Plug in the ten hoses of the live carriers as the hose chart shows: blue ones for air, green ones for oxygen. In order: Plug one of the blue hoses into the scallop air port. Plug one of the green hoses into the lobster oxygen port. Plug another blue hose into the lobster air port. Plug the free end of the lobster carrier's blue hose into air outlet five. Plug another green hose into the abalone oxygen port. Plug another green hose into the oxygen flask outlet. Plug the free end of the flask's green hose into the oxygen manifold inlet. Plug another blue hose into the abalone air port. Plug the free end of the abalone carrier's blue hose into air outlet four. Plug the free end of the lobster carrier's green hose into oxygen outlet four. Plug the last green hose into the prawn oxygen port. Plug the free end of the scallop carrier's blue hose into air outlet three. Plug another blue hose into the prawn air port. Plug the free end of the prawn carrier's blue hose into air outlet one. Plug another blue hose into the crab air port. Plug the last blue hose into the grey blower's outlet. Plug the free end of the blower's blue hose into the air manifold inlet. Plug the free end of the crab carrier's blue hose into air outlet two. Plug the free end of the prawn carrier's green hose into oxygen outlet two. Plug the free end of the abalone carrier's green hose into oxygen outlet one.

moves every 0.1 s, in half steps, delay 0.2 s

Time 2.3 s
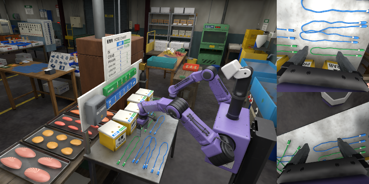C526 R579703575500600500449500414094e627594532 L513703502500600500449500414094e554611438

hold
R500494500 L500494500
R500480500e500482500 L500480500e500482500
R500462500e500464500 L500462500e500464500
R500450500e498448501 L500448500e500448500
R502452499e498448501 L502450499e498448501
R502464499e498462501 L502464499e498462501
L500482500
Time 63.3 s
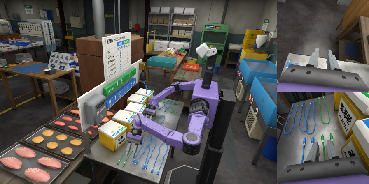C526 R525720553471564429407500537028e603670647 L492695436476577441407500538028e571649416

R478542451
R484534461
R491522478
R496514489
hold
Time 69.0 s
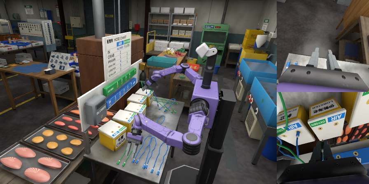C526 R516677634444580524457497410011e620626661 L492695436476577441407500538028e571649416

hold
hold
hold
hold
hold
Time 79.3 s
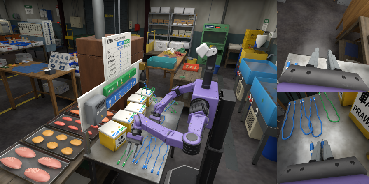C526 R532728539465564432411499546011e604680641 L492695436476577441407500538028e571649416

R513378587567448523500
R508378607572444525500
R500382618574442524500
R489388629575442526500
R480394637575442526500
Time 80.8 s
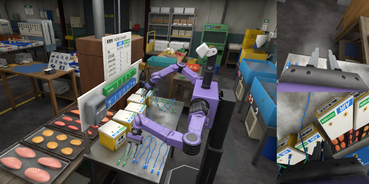C526 R516676607453587512443480420011e607619652 L493695436476577441407500538028e571649416

R483522526523482508500
R493514509512490504500
hold
hold
hold
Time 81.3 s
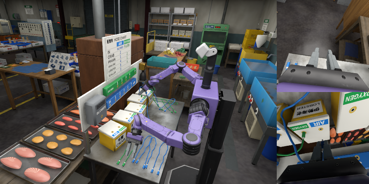C526 R508680619441577524462499407011e608620653 L492695436476577441407500538028e571649416

hold
hold
hold
hold
R500516500501500504500
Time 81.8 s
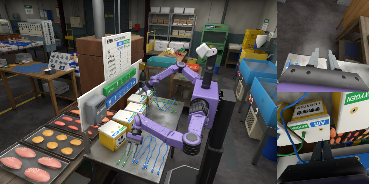C526 R508680619441577524463500407011e608620653 L492695436476577441407500538028e571649416

R501532502
R503552501503500507500
R503560501503500507500
R502556499e494530507
R500542500
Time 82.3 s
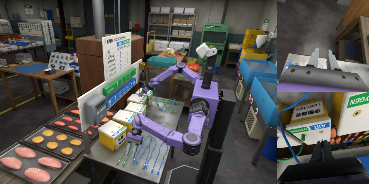C526 R508685619439575525463500407011e607621653 L492695436476577441407500538028e571649416

R500530500
R498520501
R498512501
hold
hold
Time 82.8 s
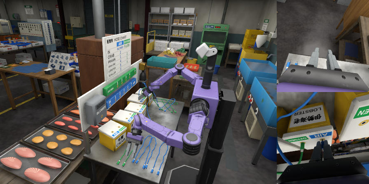C526 R508692619437574525463500407011e606626654 L493695436476577441407500538028e571649416

hold
hold
hold
R499512503
R499518503
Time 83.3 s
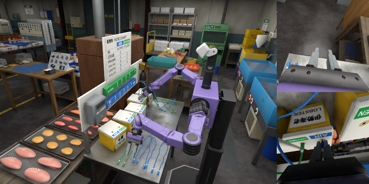C526 R508692619437574525463500407011e606626654 L493695436476577441407500538028e571649416

R499524503
R499528503
hold
hold
R501512502
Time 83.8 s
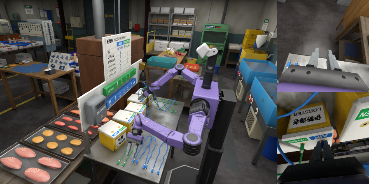C526 R508693619436572526463500407011e606626654 L493695436476577441407500538028e571649416

R502496499
R502494499
hold
hold
hold
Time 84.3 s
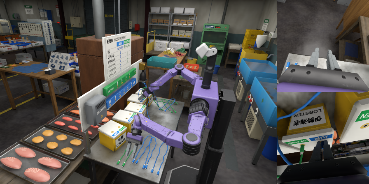C526 R508694619438574525463500407011e606626653 L492695436476577441407500538028e571649416

R502494499501500502517
hold
hold
hold
R506494500
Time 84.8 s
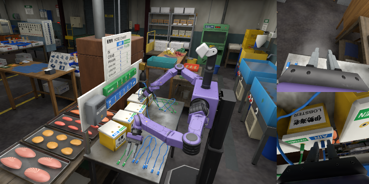C526 R508693618437574525463500407028e606626653 L492695436476577441407500538028e571649416

R516484496
R534470488494504496500
R556460480484512491500
R581458465469522482500
R603462450455532473500e544488523
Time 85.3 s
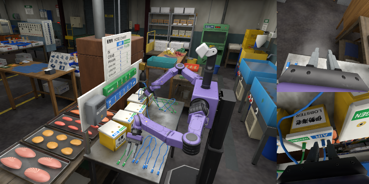C526 R511690618438575525462499407028e607625654 L492695436476577441407500538028e571649416

R614474435444538467500
R616492423438542463500
R604514415435544461500
R590534412434546460500
R569554410434546460500
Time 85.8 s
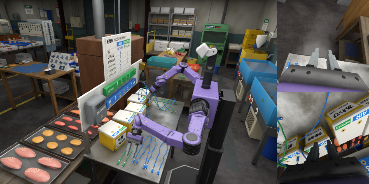C526 R531685607457590510441480422028e615622658 L493695436476577441407500538028e571649416

R551572413434546460500
R530590415432546460500
R512606418432546460500
R494614425435544461500
R478612434439542466500
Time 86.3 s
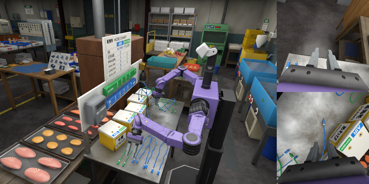C526 R543697590480595478414472456028e614632660 L493695436476577441407500538028e571649416

R470596447448536471500
R472570462459528478500
R480542476472518485500
hold
hold
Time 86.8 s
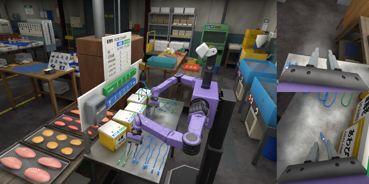C526 R539716578491585448402482488028e609650658 L492695436476577441407500538028e571649416

hold
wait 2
R503506486
R506512472498500501500
R507526452492498501500e488530486
R505536444487498501500e489542483
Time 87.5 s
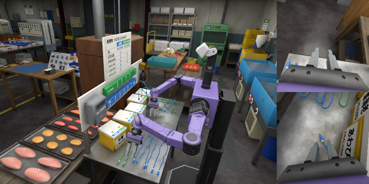C526 R538717577491583445402484492028e608653657 L492695436476577441407500538028e571649416

R503546454
R498548473492498501500
R495544493
R494538502
R497526503
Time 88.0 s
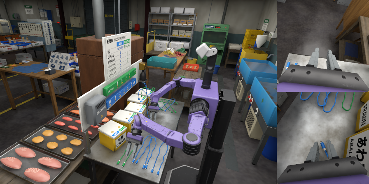C526 R539724568491579440402483492028e606660653 L492695436476577441407500538028e571649416

R497516503
hold
R500506500
hold
hold
